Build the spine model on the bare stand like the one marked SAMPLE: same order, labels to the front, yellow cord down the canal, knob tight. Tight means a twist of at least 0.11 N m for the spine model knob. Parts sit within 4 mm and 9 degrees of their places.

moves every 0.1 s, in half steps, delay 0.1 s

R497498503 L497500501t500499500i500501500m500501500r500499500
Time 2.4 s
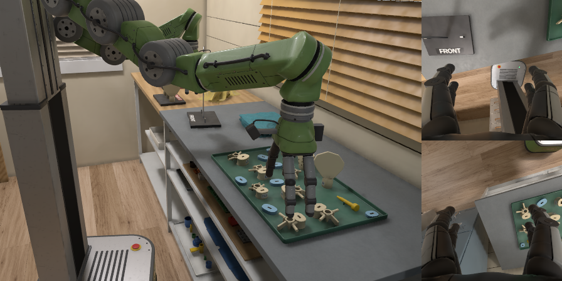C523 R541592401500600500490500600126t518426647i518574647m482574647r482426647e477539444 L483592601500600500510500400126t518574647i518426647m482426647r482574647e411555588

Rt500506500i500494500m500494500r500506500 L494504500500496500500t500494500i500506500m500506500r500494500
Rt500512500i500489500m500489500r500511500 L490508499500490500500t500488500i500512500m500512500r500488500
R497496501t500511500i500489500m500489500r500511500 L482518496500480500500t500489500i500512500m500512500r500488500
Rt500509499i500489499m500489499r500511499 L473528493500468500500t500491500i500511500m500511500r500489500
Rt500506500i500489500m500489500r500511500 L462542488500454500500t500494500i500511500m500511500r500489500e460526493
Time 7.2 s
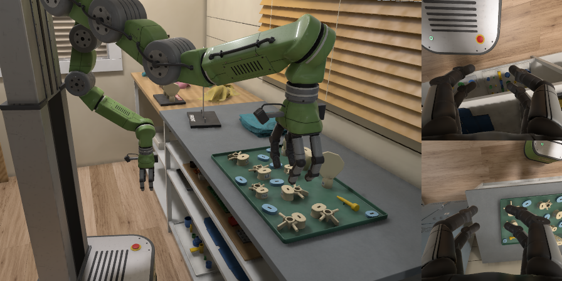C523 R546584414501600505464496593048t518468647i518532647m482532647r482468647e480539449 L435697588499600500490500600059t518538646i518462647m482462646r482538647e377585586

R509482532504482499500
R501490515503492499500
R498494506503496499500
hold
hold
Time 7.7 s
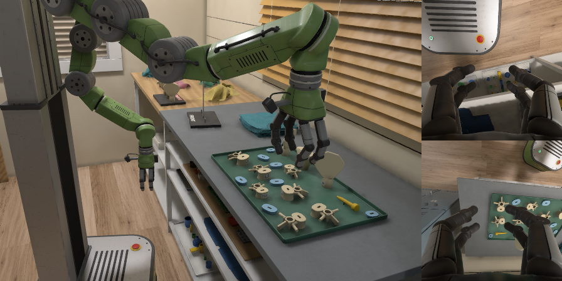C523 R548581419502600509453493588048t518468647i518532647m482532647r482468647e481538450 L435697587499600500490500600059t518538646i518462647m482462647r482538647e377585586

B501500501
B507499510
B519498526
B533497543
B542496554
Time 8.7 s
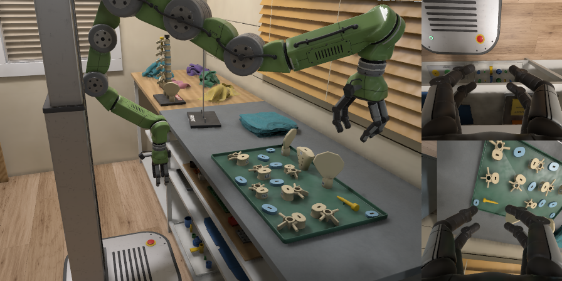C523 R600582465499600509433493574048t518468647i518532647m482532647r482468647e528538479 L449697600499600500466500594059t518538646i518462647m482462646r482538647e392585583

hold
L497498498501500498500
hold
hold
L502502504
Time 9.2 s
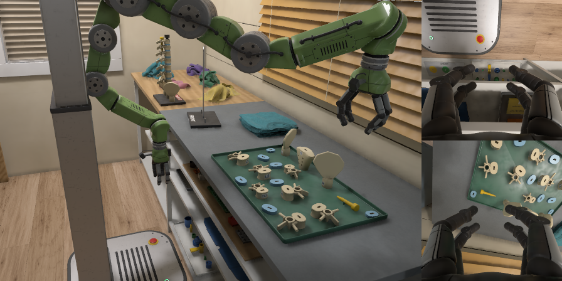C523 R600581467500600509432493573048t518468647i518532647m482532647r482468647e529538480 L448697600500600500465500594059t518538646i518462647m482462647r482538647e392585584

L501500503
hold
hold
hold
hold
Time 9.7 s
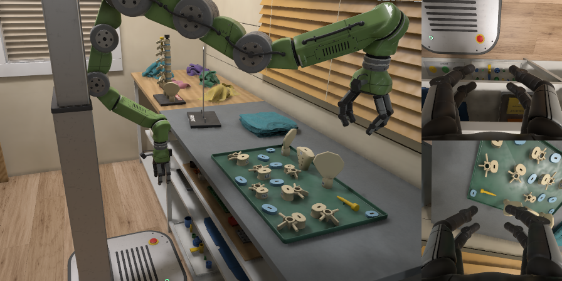C523 R601581467499600509432493573048t518468647i518532647m482532647r482468647e529538480 L449697601500600500465500594059t518538646i518462647m482462647r482538647e392585584

R498502503 L499504502
R499510502e502512501 L499514502e502514501
R497526501e500528500 L500526500e500530500
R497540501e500540500 L500540500e500542500
R497548501e500546500 L499552502e506546502
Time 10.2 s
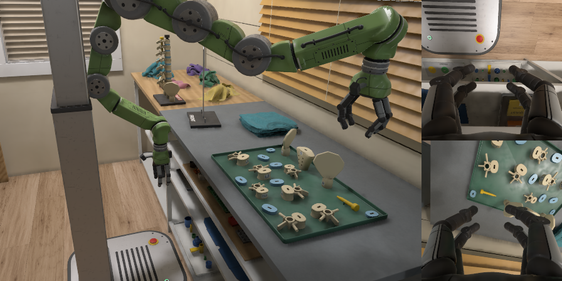C523 R601586467499600509432493573048t518468647i518532647m482532647r482468647e529543480 L449701601500600500465500594059t518538646i518462647m482462647r482538647e393590584

R496552502e499548502 L499554502e508546503
R496544502e499544502 L498546499e503544502
R496540502e500540500 L498542499e500542500
R497536501e500540500 L499540502e500542500
R497538501e502540501 L499540502e500542500
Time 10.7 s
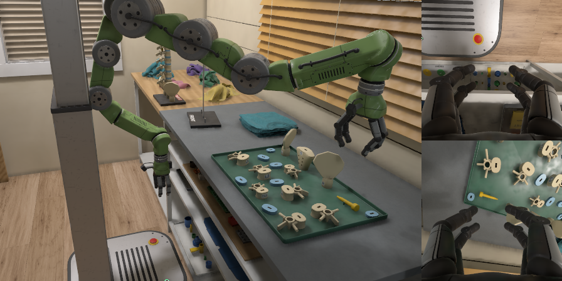C523 R601599467499600509432493573048t518468647i518532647m482532647r482468647e528555480 L449715601500600500465500594059t518538646i518462647m482462646r482538647e394602584

R497538501e500540500 L497540501e500542500
R497536501e502540501 L500538500e500542500
R497528501e503538499 L500530500e494540498
R496514502e502524501 L499516502e492526497
hold
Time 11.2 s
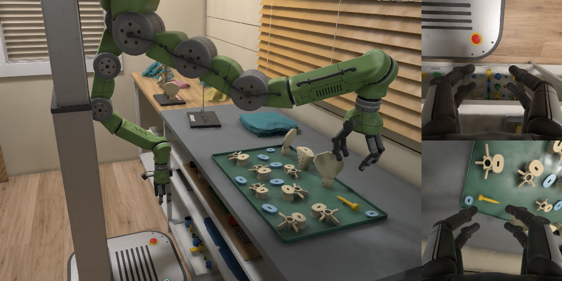C523 R601608467499600509432493573048t518468647i518532647m482532647r482468647e529565480 L449724601500600500465500594059t518538646i518462647m482462646r482538647e392612584

hold
hold
hold
R499498513501492498500
R498496529504484498500
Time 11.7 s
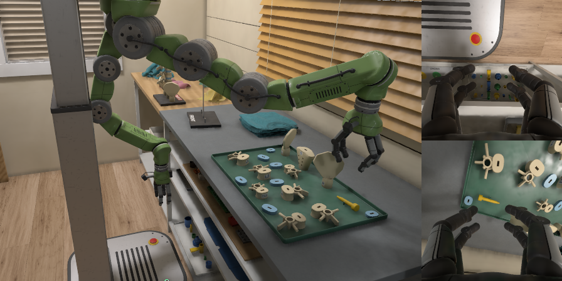C523 R601608467499600509432493573048t518468647i518532647m482532647r482468647e529565480 L449724601500600500465500594059t518538646i518462647m482462647r482538647e392612584

R497494553507470497500
R495490571509458497500
R491490577509454497500
R490492574509456497500 L498500499
R489494572510458495500
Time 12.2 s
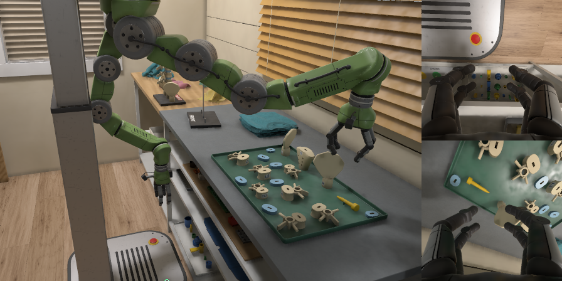C523 R600606483498599515412491546048t518468647i518532647m482532647r482468647e529568487 L449724601500600500465500594059t518538646i518462647m482462646r482538647e392612584

R485494571512458496500
R479494570512458496500e490498527 Le502500501
R479492570510458495500e487490527 Le502500501
R468492579510454495500e478488531 Le502500501
R456492586513448494500e468486534 Le502500501
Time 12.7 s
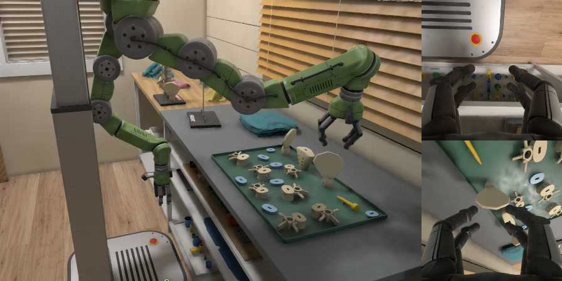C523 R598606502495597524401493508048t518468647i518532647m482532647r482468647e528569494 L449724601500600500465500594059t518538646i518462647m482462646r482538647e392612584

R445494581512450493500e458484532 Le500500500
R439494568509456494500e450480530 Le500500500
R440498549505468496500e447474523 Le500500500
R443500530499478497500e449468517 Le502500501
R449502512497486498500e450462511 Le502500501
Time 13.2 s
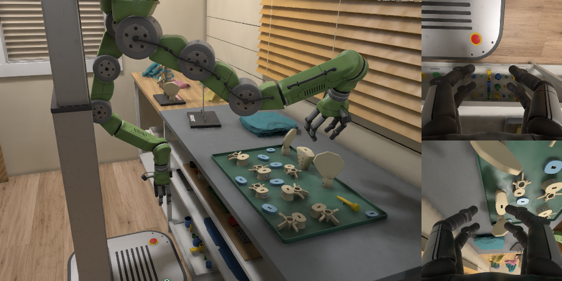C523 R593610522489593535405500470048t518468647i518532647m482532647r482468647e525575500 L449724601500600500465500594059t518538646i518462647m482462646r482538647e392612584

R458498502e457456508 Le502500501
R461496498e458452506 Le502500501
Re461446506 Le502500501
Re466440504 Le502500501
Re466442504 Le502500501
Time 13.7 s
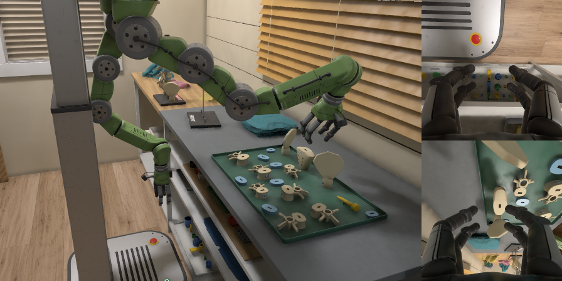C523 R591612523489593535406502466048t518468647i518532647m482532647r482468647e524577500 L449724601500600500465500594059t518538646i518462647m482462647r482538647e392612584

Re466442504 Le502500501
Re466442504 Le502500501
Re465442506 Le502500501
Re465442506 Le502500501
Re465442506 Le502500501
Re465442506 Le502500501
Re465442506 Le502500501
Re465442506 Le502500501
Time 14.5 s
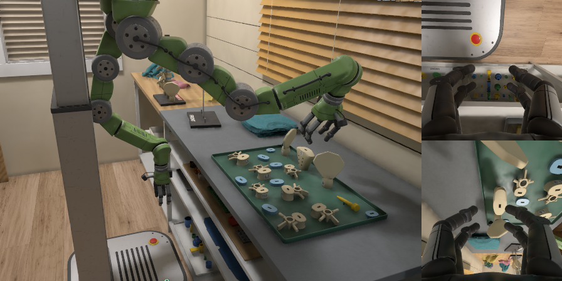C523 R591612523489593535406502466048t518468647i518532647m482532647r482468647e524577500 L449724601500600500465500594059t518538646i518462647m482462647r482538647e392612584

Re465442506 Le502500501
Re465442506 Le502500501
Re465442506 Le502500501
Re465442506 Le502500501
Re465442506 Le502500501
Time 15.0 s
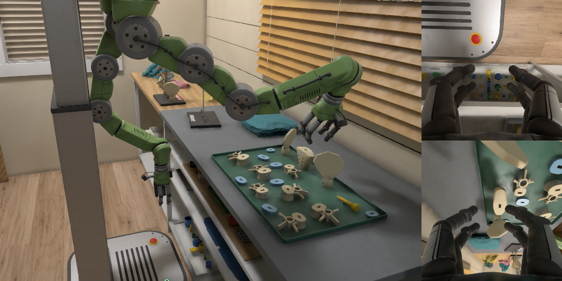C523 R591612523489593535406502466048t518468647i518532647m482532647r482468647e524577500 L449724601500600500465500594059t518538646i518462647m482462646r482538647e392612584

Re465442506 Le502500501
Re465442506 Le502500501
Re465442506 Le502500501
Re465442506 Le502500501
Re465442506 Le502500501
Re465442506 Le502500501
Re465442506 Le502500501
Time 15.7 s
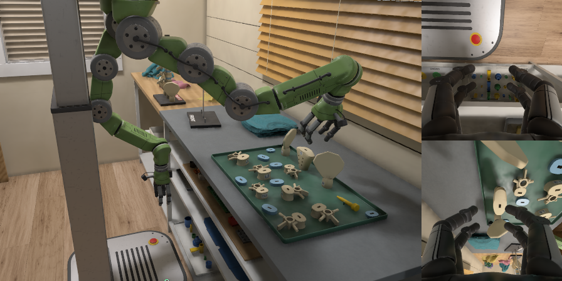C523 R591612523489593535406502466048t518468647i518532647m482532647r482468647e524577500 L449724601500600500465500594059t518538646i518462647m482462647r482538647e393611584

Re465442506 Le502500501
Re465442506 Le502500501
Re465442506 Le502500501
Re465442506 Le502500501
Re473476504 Le502500501
Re473476504 Le502500501
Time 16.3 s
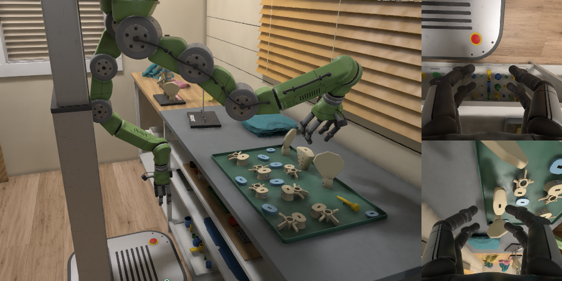C523 R591612523489593535406502466048t518468647i518532647m482532647r482468647e524577500 L449724601500600500465500594059t518538646i518462647m482462647r482538647e393611584

R497498501500500500500
hold
R498498499
R501500498
R503502499
R506502499497500501500
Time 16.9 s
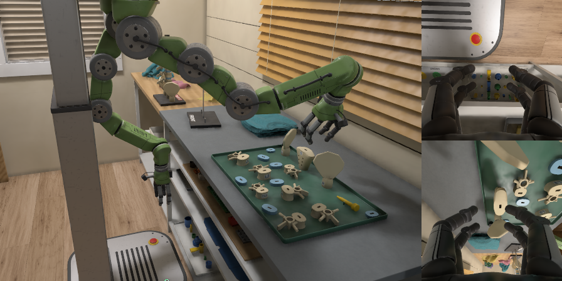C523 R592613523489593535406501466048t518468647i518532647m482532647r482468647e525576500 L449724601500600500465500594059t518538646i518462647m482462646r482538647e393611584

R506502499497498501500
R504502500
R503500499
R501498498497500501500
Re503498502
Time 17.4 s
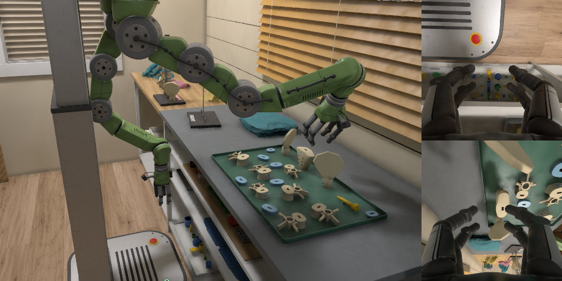C523 R593614523488593533406500465048t518468647i518532647m482532647r482468647e526574500 L449724601500600500465500594059t518538646i518462647m482462646r482538647e393611584

R496496500e501502503
R491496499e497506501
R488492500e494508501
R486492500498500499500e494504501
R484490499e473430502
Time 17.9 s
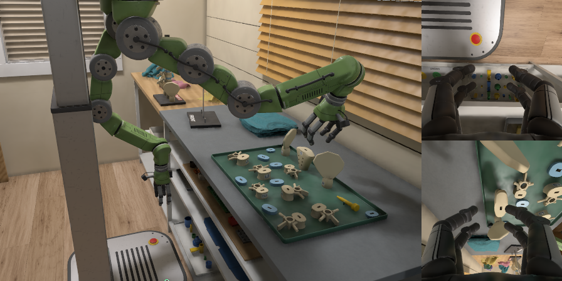C523 R592613523488594533406500466048t518468647i518532647m482532647r482468647e525575501 L449724601500600500465500594059t518538646i518462647m482462647r482538647e393611584

R481490500e468420501 Le504496500
R477490499e464414501 Le500502500
R471486500e457406501 Le500500500
R467484500e452408500 Le500500500
R464482501e452416500 Le500500500
Re450420501 Le500500500
Re450420501 Le502500501
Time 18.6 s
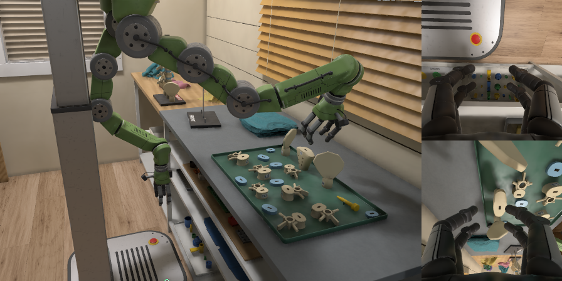C523 R592613523488594532406500465048t518468647i518532647m482532647r482468647e525575501 L449724601500600500465500594059t518538646i518462647m482462646r482538647e393611584

Re450420501 Le502500501
Re450420501 Le502500501
Re450420501 Le502500501
Re450420501 Le502500501
Re450420501 Le502500501
Re450420501 Le502500501
Re466484502 Le502500501
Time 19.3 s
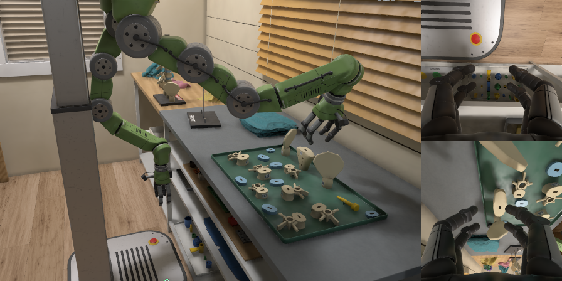C523 R592613523488594532406500465048t518468647i518532647m482532647r482468647e525575501 L449724601500600500465500594059t518538646i518462647m482462646r482538647e393611584

Re466484502 Le502500501
R496500500
R490506501504500500500
R483516501506500502500
R474526500509500504500
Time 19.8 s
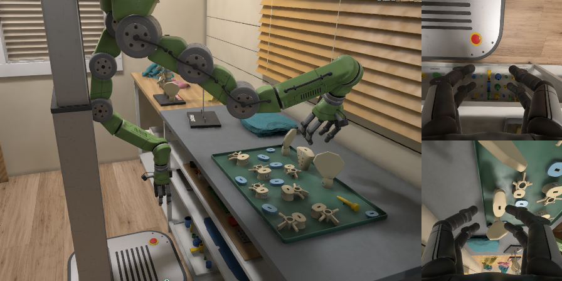C523 R591614523488593534406500465048t518468647i518532647m482532647r482468647e524577500 L449724601500600500465500594059t518538646i518462647m482462646r482538647e393611584

R469534499509500504500
R477532499508500503500
R488522500504500500500
R496512500
hold
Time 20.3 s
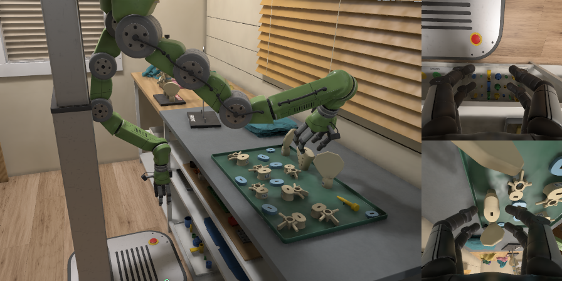C523 R586621523486591540406500465048t518468647i518532647m482532647r482468647e520583499 L449724601500600500465500594059t518538646i518462647m482462646r482538647e393611584

R497498501
hold
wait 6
Re503500499
Re502500501
Re502498501
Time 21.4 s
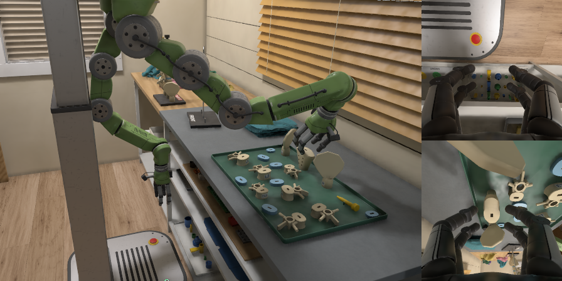C523 R586622523486591540406500465048t518468647i518532647m482532647r482468647e520583499 L449724601500600500465500594059t518538646i518462647m482462647r482538647e393611584

Re493460500
Re491452499
Re490442501
Re490440501
Re490440501
Re490440501
Re490440501
Re490440501
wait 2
R497506501
R497516501500498500500
R497528501
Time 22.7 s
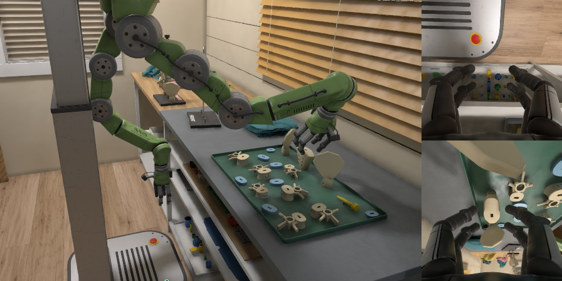C523 R586623523485591540406500465048t518468647i518532647m482532647r482468647e520583499 L449724601500600500465500594059t518538646i518462647m482462646r482538647e393611584

R498532499t500503500i500497500m500497500r500503500
R498526499t500505500i500495500m500495500r500505500
R498514499t500505500
Rt500505500i500495500m500495500r500505500
Rt500505500i500495500m500495500r500505500
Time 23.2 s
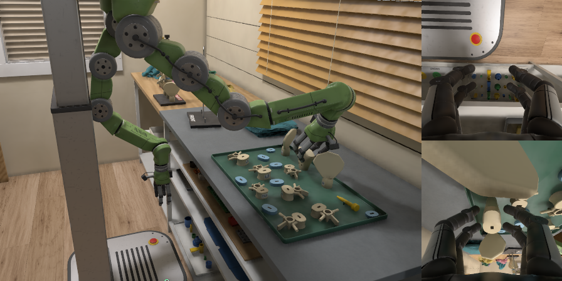C523 R586629523485591540406500465039t518473647i518528647m482528647r482472647e519584498 L449724601500600500465500594059t518538646i518462647m482462647r482538647e393611584

R497498501t500505500i500495500m500495500r500505500
Rt500505500i500495500m500495500r500505500
Rt500505500i500495500m500495500r500501500
Rt500505500i500495500m500500499r500499500
Rt500501500i500495500
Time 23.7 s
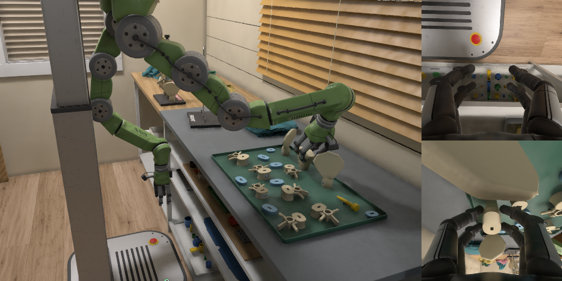C523 R586629523485591540406500465025t518480647i518521647m482523647r482476647e519584499 L449724601500600500465500594059t518538646i518462647m482462647r482538647e393611584

Rt500506498i500492497m500490497r500510497
Rt500518492i500475489m500472489r500528489
Rt500530484i500461477m500458478r500542478
R498498499t500532482i500458473m500456474r500544474
Rt500530483i500459474m500457475
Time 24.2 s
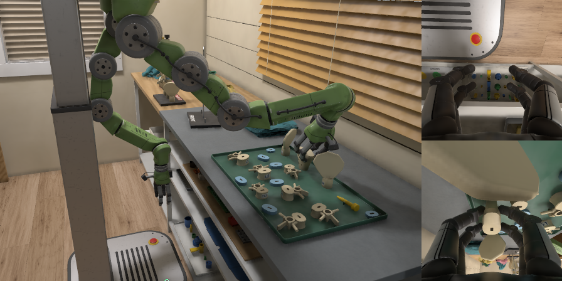C523 R586629523485591540406500465019t519483646i518518645m482521646r482479646e519584498 L449724601500600500465500594059t518538646i518462647m482462646r482538647e393611584

Ri500459475r500543475
hold
R497494501t500529484
R497488501
R497476501502500497500
R498464499504500491500
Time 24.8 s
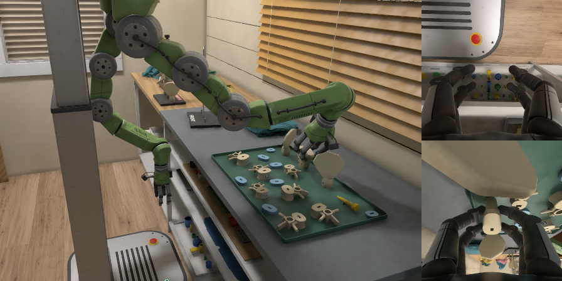C523 R586627523486591540406501465019t519483645i518518646m482521646r482479646e519584498 L449724601500600500465500594059t518538646i518462647m482462646r482538647e393611584

R497446498506500480500
R496428500512500467500
R489416502517500456500
R481408504521500449500
R465412513520500451500
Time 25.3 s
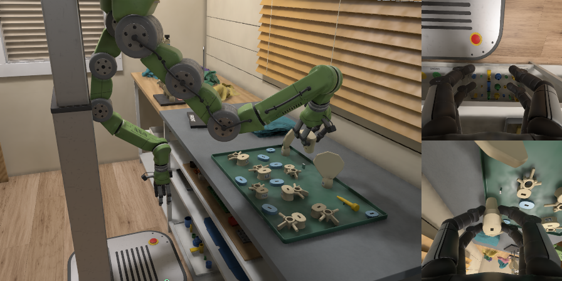C523 R585609523515585550412535467019t519483645i518518645m482521646r482479646e509594496 L449724601500600500465500594059t518538646i518462647m482462647r482538647e393611584

R446424529516500460500
R422444547513498473500
R403460561511498483500
R391472570509500489500
R387476572508500491500
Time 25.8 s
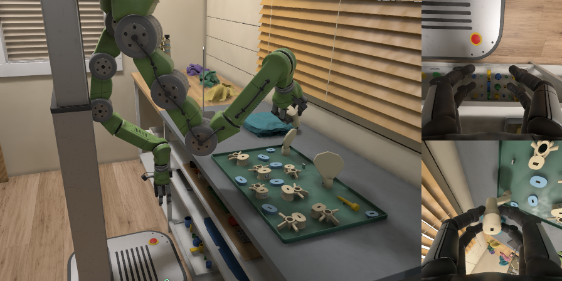C523 R565594535535573558424559473018t519483645i518518645m482521646r482479646e492606499 L449724601500600500465500594059t518538646i518462647m482462646r482538647e393611584

R386478574507498493500
R388476573506498494500e425518523 Le500502500
R398470577508498495500e434504522 Le500504500
R410462585508498498500e450492522 Le500502500
R423452593508498503500e481482533 Le500504500
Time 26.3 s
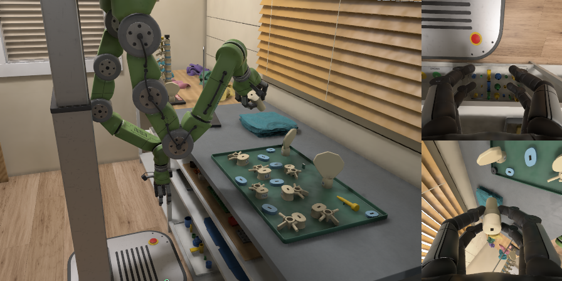C523 R538587556540567562428565476018t519483645i518518645m482521646r482479646e474610505 L449724601500600500465500594059t518538646i518462647m482462646r482538647e393611584

R436440599507498504500
R447434604507496507500
R453432606507496507500e524454566 Le500502500
R455430607507498507500e508442565 Le500504500
R453430606507498507500e501438565 Le502498501
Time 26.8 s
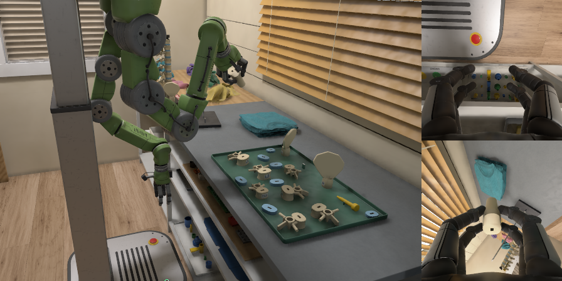C523 R523570583535567566424562478018t519483645i518518645m482521646r482479646e478599521 L449724601500600500465500594059t518538646i518462647m482462647r482538647e393611584

R452428604509498508500e498438565 Le502498501
R452428604510498507500
R454432604507498507500
R457430603506500509500e496432576 Le500502500
R458432599500504514500e493418574 Le500504500
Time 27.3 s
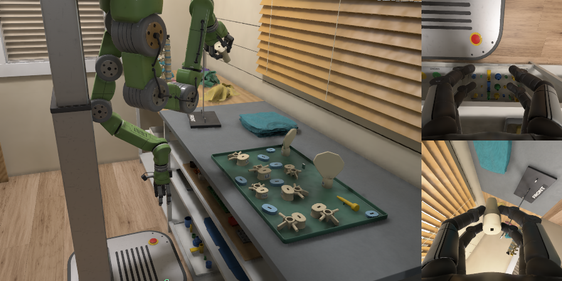C523 R511552611529566570420556480018t519483645i518518645m482521646r482479646e477581540 L449724601500600500465500594059t518538646i518462647m482462647r482538647e393611584

R459434590494506525500e493398569 Le500498500
R463436579487508532500e496380557 Le502500501
R471442567482512536500e502372549 Le500502500
R474448559478512538500 Le500500500
R474450559476510541500
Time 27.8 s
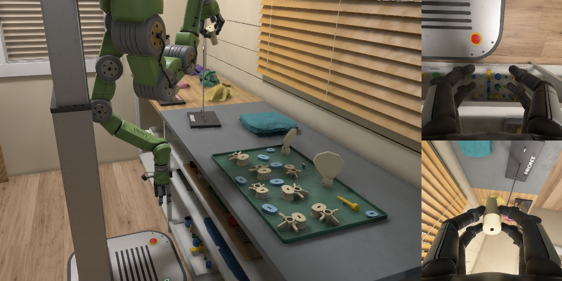C523 R501538632514582556406528482018t519483645i518518645m482521646r482479646e476550556 L449724601500600500465500594059t518538646i518462647m482462646r482538647e393611584

R475454560476510541500e516370546 Le502500501
R478466557481506533500e512394541 Le500504500
R481480547488504523500e509430534 Le498504499
R486498534495502511500e503470525 Le500498500
R491508521e500496512
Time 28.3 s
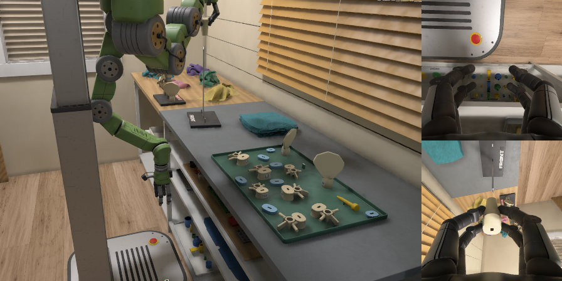C523 R495532646494591541401500485018t519483645i518518645m482521646r482479646e478526566 L449724601500600500465500594059t518538646i518462647m482462647r482538647e393611584

R496514509502500501500e500508504
R501514503e500510500
R501508498e501510498
R499504497e501506498
R499500497e501504498
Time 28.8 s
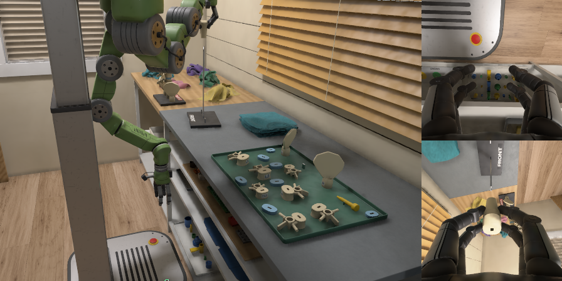C523 R494535648493591542401500485018t519483645i518518645m482521646r482479646e478527566 L449724601500600500465500594059t518538646i518462647m482462647r482538647e393611584

hold
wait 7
R499498494
R500498493
hold
hold
